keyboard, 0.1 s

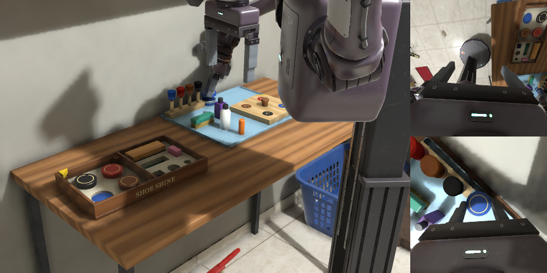R 22 678 1748, -31 95 -2, -4 0 100, 58. L 50 315 941, 0 100 0, -56 0 83, 110. Base. Camera 734, 0 44 90, 100 -1 0

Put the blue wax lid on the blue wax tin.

R> f2 x10
